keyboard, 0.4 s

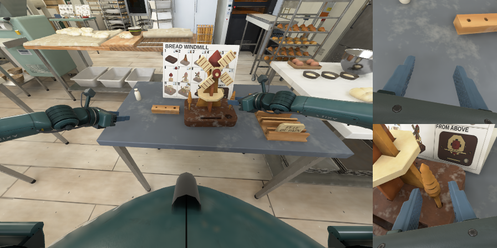R 229 352 496, -44 50 75, 86 0 51, 39. L -295 380 419, 35 61 71, 90 0 -43, 56. Base. Head 0 46. Camera 451, 0 72 69, 100 0 0

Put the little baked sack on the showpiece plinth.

R> d51 r13 s54 k3 e6 l1 z53 L> r15 w77 k3 q11 j1
